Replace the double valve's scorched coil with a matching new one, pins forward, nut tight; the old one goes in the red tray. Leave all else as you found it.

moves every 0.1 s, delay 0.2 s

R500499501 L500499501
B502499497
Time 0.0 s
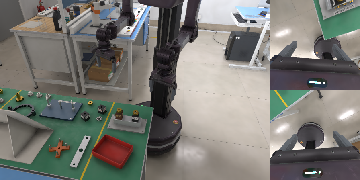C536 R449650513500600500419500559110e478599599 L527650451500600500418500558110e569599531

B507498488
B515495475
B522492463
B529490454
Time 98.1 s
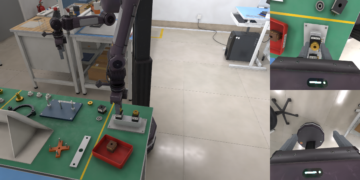C536 R365654568500600500477500597110e443603614 L473663436500600500493500600036e493520433

L500499501500442500500
L501499502500442500500
L501500502500442500500
L500499501499446500500
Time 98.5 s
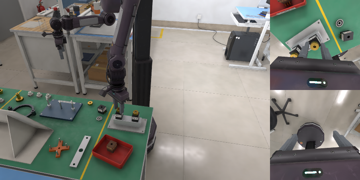C536 R365654568500600500477500597110e443603614 L473663436500600500418500557036e493520434

L501499501499467500500
L501499501500489501500
hold
hold
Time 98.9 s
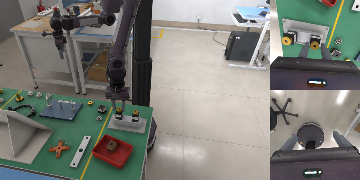C536 R365654568500600500477500597110e443603614 L473663436500600500400500508036e493520434

L501499501500503500465
L501499501500508500500
L500500501500518500500
L500500501500529500500
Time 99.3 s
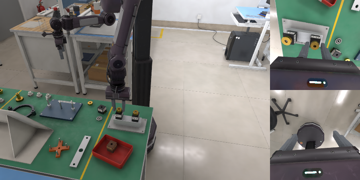C536 R365654568500600500477500597110e443603614 L473663436500600500401500512036e493520434

L500499501500542500500
L500499501500553500500
L500499501500557500500
L499499502500558500500
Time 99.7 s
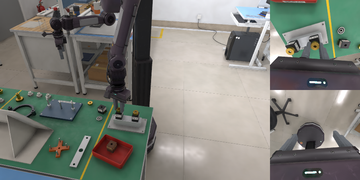C536 R365654568500600500477500597110e443603614 L473663436500600500428500569025e493520433

L499499502500558500500e501501500
L499499502500558500500
L499499502500558500500
L499499502500558500500
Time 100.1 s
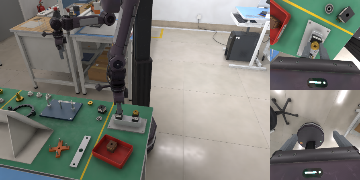C536 R365654567500600500477500597110e443602614 L473663435500600500497500600025e493520433

L499499502500559500500
L499499502500559500500
L499499502500558500500
L499499503500558500500
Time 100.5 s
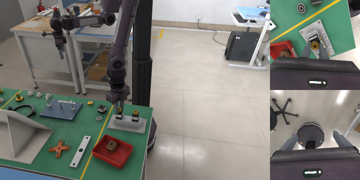C536 R365654567500600500477500597110e443602614 L473663435500600500583500555025e492520433

L500499503500558500500
L500499503500558500500
L500499503500558500500
L500499503500558500500
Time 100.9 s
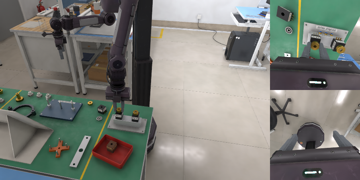C536 R365654567500600500477500597110e443602614 L473663435500600499595500470025e491520433

L500499503500558500500
L500499502500558499500
L500499502500558499500
L500499502500559500500
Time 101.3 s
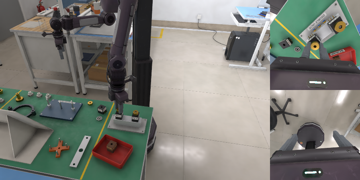C536 R365654567500600500477500597110e443602614 L473663435500600500546500411025e490520433

L500499502500558500500
L500499502500558500500e501501500
L500499502500558500500
L500499502500554500500
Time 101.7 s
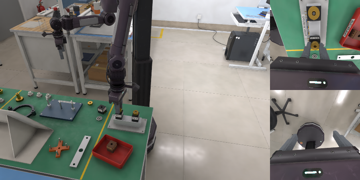C536 R365654568500600500477500597110e443602614 L473663436500600500460500409025e489520433

L500499502500534500500
hold
hold
hold
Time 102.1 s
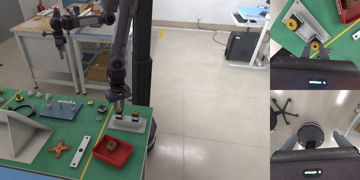C536 R365654568500600500477500597110e443602614 L473663436500600500413500451025e489520433

L500499501500497500510
L500499501500492500500
L500499501500482500500
L500499501500471500500
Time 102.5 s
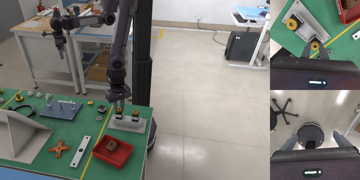C536 R365654568500600500477500597110e443602614 L473663436500600500415500448025e489520433

L502500501500458500500
L502500501500447500500
L501499501500443500500
L501499502500442500500
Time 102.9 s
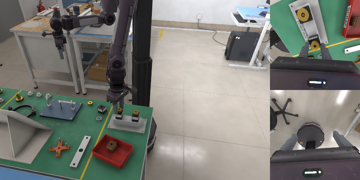C536 R365654568500600500477500597110e443602614 L473663436500600500453500412035e490520433

L501499502499441500500
L501499501499442500500
L501499501500442501500
L501499501500442501500
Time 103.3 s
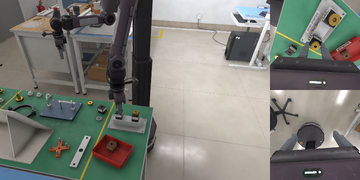C536 R365654568500600500477500597110e443602614 L473663436500600500539499408035e490520433

L501499501500442500500
L500499501500442500500
L500499501500442500500e504502501
L501499501500442500500
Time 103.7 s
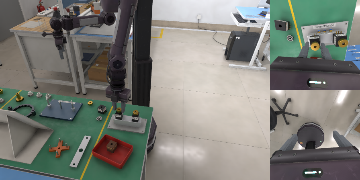C536 R365654568500600500477500597110e443602614 L473663436500600500599500484035e491520433

L501499501500442500500
L502499501500442500500
L500500501500442500500
L500499501500442500500
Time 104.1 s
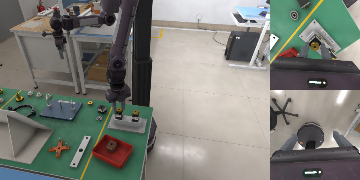C536 R365654568500600500477500597110e443603614 L473663436500600500581500558035e492520433

L501499501500442500500
L501499501500442500500
L500499501500442500500
L501499501500442500500
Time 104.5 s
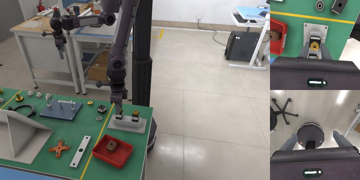C536 R365654568500600500477500597110e443603614 L473663436500600500494500600035e492520433

L501500501500442500500
L500499501499442500500
L501499501500442500500
L502499501500446501500
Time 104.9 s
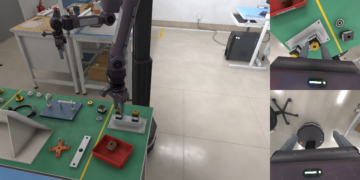C536 R365654568500600500477500597110e443603614 L473663436500600500425500566035e493520433

L501499501500467500500
L500499501500489500500
hold
hold
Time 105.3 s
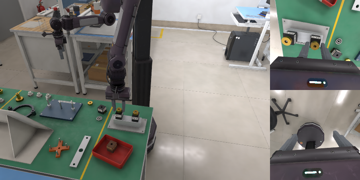C536 R365654568500600500477500597110e443603614 L473663436500600500400500509035e493520433

L501499502500503500465
L501499502500508500500
L501499501500518500500
L500499501500529500500
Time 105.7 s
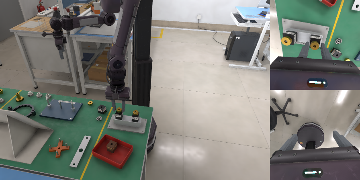C536 R365654568500600500477500597110e443603614 L473663436500600500401500512035e493520433

L500500501500542500500
L500500501500552500500e501502500
L499500501500557501500
L499500501500558501500
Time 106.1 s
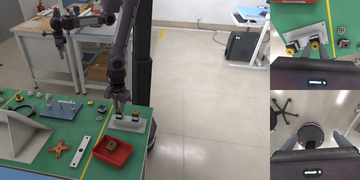C536 R365654568500600500477500597110e443603614 L473663436501600500420500560025e493520433

L499500502500558500500
L499500502500558500500
L499500502500558500500
L499500502500558500500
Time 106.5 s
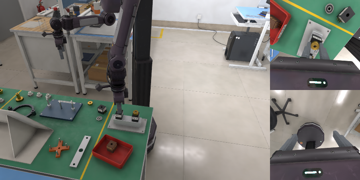C536 R365654567500600500477500597110e443603614 L473663435500600500508500600025e492520433

L499500502500559500500
L499500502500559500500
L499500503500558500500
L499500503500558500500
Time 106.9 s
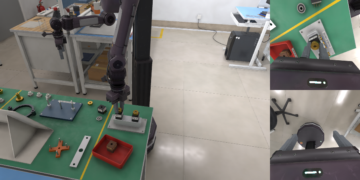C536 R365654568500600500477500597110e443603614 L473663435500600499577500564025e492520433

L500500503501558500500
L500500503501558500500
L500500503500558500500
L500500503500558500500
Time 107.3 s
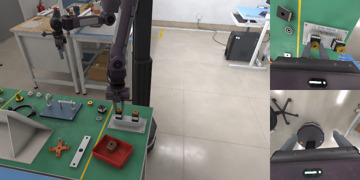C536 R365654567500600500477500597110e443603614 L473663435500600500598500481025e491520433

L500500503500558499500
L500500502500558500500e501502500
L500500502500558500500
L500500502500558500500
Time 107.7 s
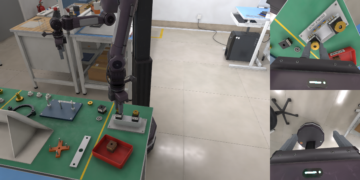C536 R365654567500600500477500597110e443603614 L473663435500600500546500411025e490520433

L500500502500558500500
L500500502500559500500
L500500502500558500500
L500500502500554500500
